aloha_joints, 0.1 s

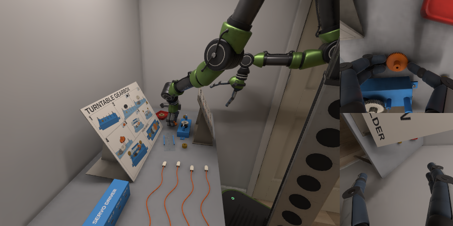R joints -15 -31 119 0 -83 0, 357 -146 172, 68 19 -71, 68 18 71, 126, tips 0 -75 146, 12 74 147, -12 74 147. L joints -8 16 47 47 -52 92, 524 92 4, 0 0 -100, 34 -94 0, 41, tips 0 30 129, 12 -28 131, -12 -28 131. Torso joints 827. Base. Camera -22 749 443, 61 -69 -39, -75 -66 1
[-0.144, 0.272, 0.822, 0.812, -0.904, 1.598, 0.32, 0.000, 0.030, 0.129, 0.012, -0.028, 0.131, -0.012, -0.028, 0.131, -0.262, -0.548, 2.086, 0.004, -1.451, -0.001, 1.00, 0.000, -0.075, 0.146, 0.012, 0.074, 0.147, -0.012, 0.074, 0.147, 0.827, 0.000, 0.000, 0.000]

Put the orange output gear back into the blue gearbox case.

[-0.144, 0.272, 0.822, 0.812, -0.904, 1.598, 0.26, 0.000, 0.025, 0.129, 0.012, -0.023, 0.131, -0.012, -0.023, 0.131, -0.262, -0.548, 2.086, 0.004, -1.451, -0.001, 1.00, 0.000, -0.075, 0.146, 0.012, 0.074, 0.147, -0.012, 0.074, 0.147, 0.827, 0.000, 0.000, 0.000]
